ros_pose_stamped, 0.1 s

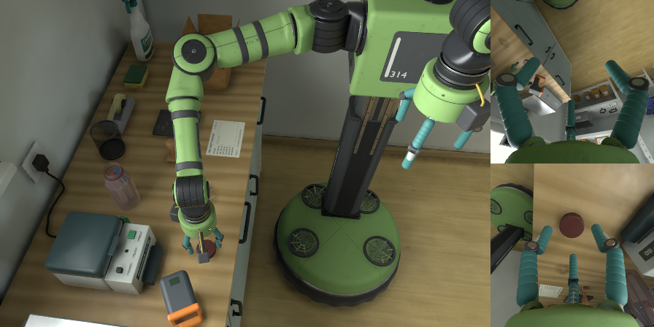R 439 -462 61, 0 0 -100, 77 -63 0, 68. L 409 -61 464, 0 0 -100, 0 100 0, 102. Camera 849 -281 965, -59 -10 -80, -13 99 -2
right_pose: {position: {x: 0.4387, y: -0.4620, z: 0.0614}, orientation: {x: -0.903, y: -0.429, z: -0.001, w: 0.000}}
right_gripper: {position: 0.0681}
left_pose: {position: {x: 0.4094, y: -0.0607, z: 0.4642}, orientation: {x: -0.001, y: 1.000, z: -0.001, w: 0.000}}
left_gripper: {position: 0.1020}

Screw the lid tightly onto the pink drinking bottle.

right_pose: {position: {x: 0.4387, y: -0.4619, z: 0.0494}, orientation: {x: -0.903, y: -0.429, z: -0.001, w: 0.000}}
left_pose: {position: {x: 0.4092, y: -0.0608, z: 0.4642}, orientation: {x: -0.001, y: 1.000, z: 0.000, w: 0.000}}
